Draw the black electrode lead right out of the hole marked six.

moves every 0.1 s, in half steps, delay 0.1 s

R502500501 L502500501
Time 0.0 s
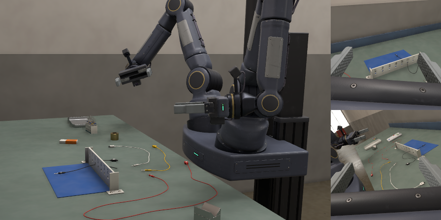C510 R465543655503507400405531499110e508475708 L501548527400507505505511599110e567468542

L494502501500500496500
L484508507501498491491
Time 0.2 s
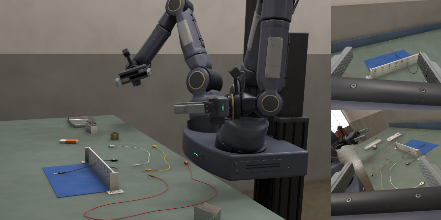C510 R465543655503507400405531499110e508475708 L501548527400508505506511599110e567468543

L467514512502494485500
L452522517505492477477
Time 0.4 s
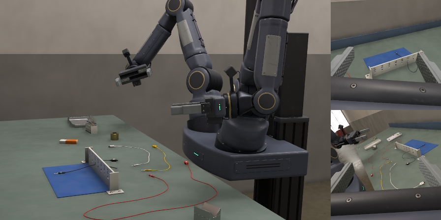C510 R465543655503507400405531499110e508475708 L498549528401512503505510599101e566467544

L441528523506492471500
L437532527507490466477
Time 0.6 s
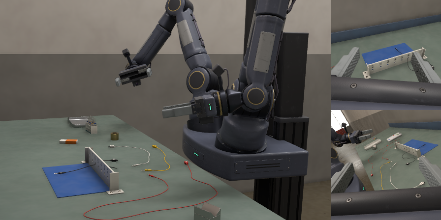C510 R465543655503507400405531499110e508475708 L492552530402521501503508600082e567466547

L439534531505488465500
L440536533506488464478
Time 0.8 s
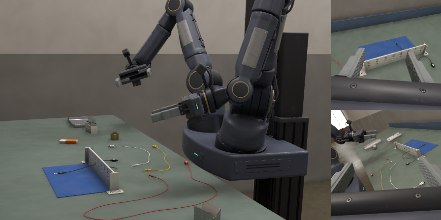C510 R465543655503507400405531499110e508475708 L485556533406533498500506600064e568465551

R501498498 L456528529505492473500
L477516521503496483500
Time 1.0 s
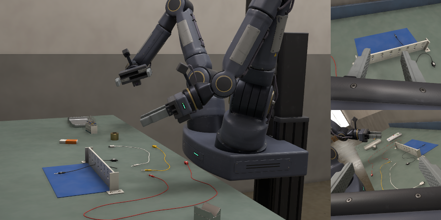C510 R465543655503507400405531499110e508475708 L478559536411545495496504600047e569465551

R503498499 L490508513502498489500
L491506511500498493500
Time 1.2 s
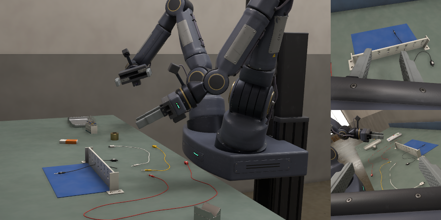C510 R465543655503507400405531499110e508475708 L476561538413550495495503600047e568466549

L490506508501498494500
L492508509501498494500
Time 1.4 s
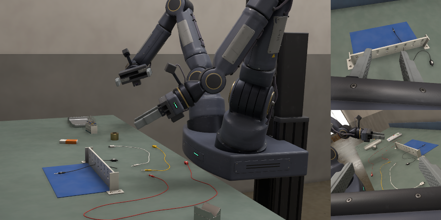C510 R465543655503507400405531499110e508475708 L475562539415552494495503600047e568466549

L493508512501498494500
L494508510501498491500
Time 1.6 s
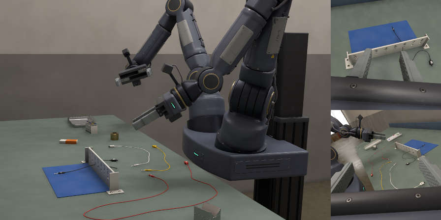C510 R465543655503507400405531499110e508475708 L474563540416554493494502600047e568466547

L492506509501498491500
L492502509501498494486
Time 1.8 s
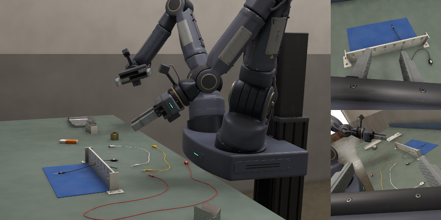C510 R465543655503507400405531499110e508475708 L473564542419558493493502600047e567467546

L492492505501496498500e489490526
L492492505498496499500e471480562
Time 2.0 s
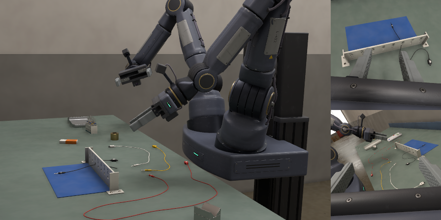C510 R465543655503507400405531499110e508475708 L472564543419558493493502600047e567467545

L493510512500496493500e439474584
L490530524504500486500e418478584
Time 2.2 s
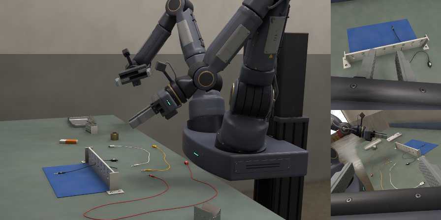C510 R465543655503507400405531499110e508475708 L472562542418557491491502600033e567466548

L491544530504500482500e414484571
L491548530507500481500e422492555
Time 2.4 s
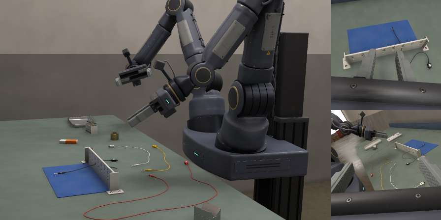C510 R465543655503507400405531499110e508475708 L471564544421560490490503599033e560463558

L493534524505498484500e446496535
L493514515504498490500e476498520
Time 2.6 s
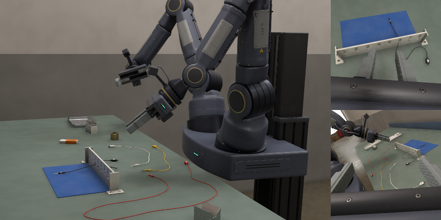C510 R465543655503507400405531499110e508475708 L469568546425565491490501599033e555463561

L495506511501500494500
L493514512502498489500
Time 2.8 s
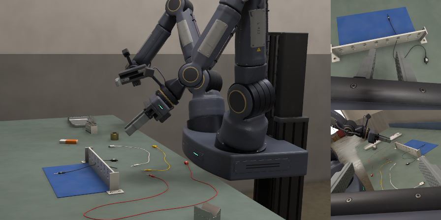C510 R465543655503507400405531499110e508475708 L469569548427567492489501599033e552463563

L481534519504494482500e445506536
L471550524504492474500e420512542
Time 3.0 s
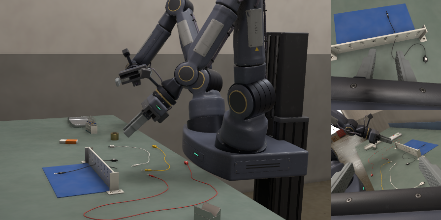C510 R465543655503507400405531499110e508475708 L467571549430571491488500599033e549463565

L470550519504494479500e421516529
L477542511504496486500e435518519
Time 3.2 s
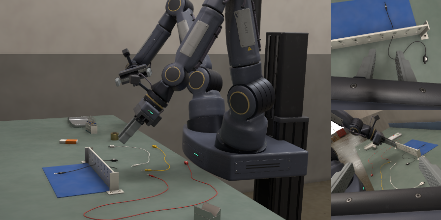C510 R465543655503507400405531499110e508475708 L463577552438577490485501599033e540464571

L484532507
L491520504
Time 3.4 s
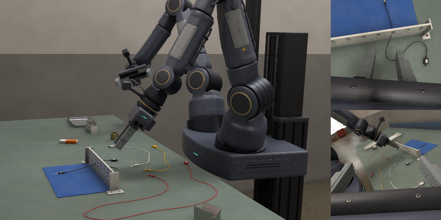C510 R465543655503507400405531499110e508475708 L461582553441580490484500599033e533466573

L496506500500500500500
L501500498
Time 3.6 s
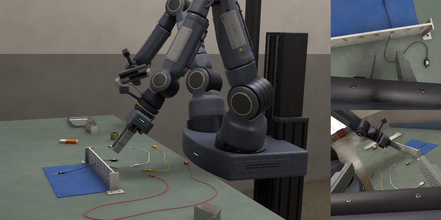C510 R465543655503507400405531499110e508475708 L460583553441580490484500599033e529467575

hold
hold
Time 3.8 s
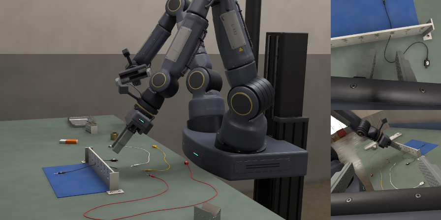C510 R465543655503507400405531499110e508475708 L460583553441580490484500599033e529468575

hold
hold
L503498499
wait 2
L499510497
